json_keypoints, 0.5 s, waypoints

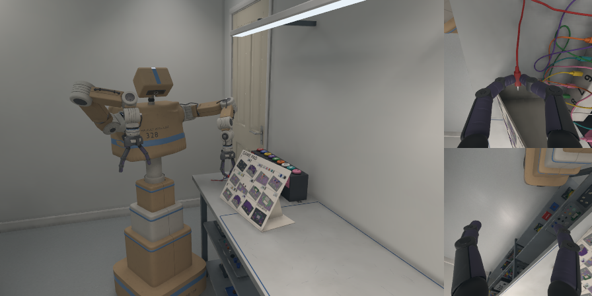R 338 -321 269, 0 0 -100, 0 100 0, 126, tips 0 -74 146, 0 74 147. L 430 225 103, 4 0 -100, 39 92 2, 4, tips 0 10 145, 0 -11 145. Base. Camera 1548 -1019 699, -66 71 -25, 73 68 0
{"right": {"points": [338.9, -321.3, 389.2, 338.4, -394.0, 269.1, 338.5, -247.9, 269.4], "thumb": [0.0, -74.4, 146.1], "index": [0.0, 73.7, 146.7]}, "left": {"points": [425.4, 225.2, 222.6, 434.7, 236.1, 102.8, 425.3, 214.2, 102.5], "thumb": [0.0, 9.9, 144.6], "index": [0.0, -10.5, 144.8]}, "base": [0.0, 0.0, 0.000]}

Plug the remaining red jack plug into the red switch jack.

{"right": {"points": [338.3, -320.0, 389.7, 338.0, -393.0, 269.7, 338.1, -246.9, 269.7]}, "left": {"points": [370.5, 326.9, 263.2, 377.8, 332.1, 143.1, 382.5, 312.7, 144.2], "thumb": [0.0, -20.5, 124.7], "index": [0.0, 32.2, 112.4]}}
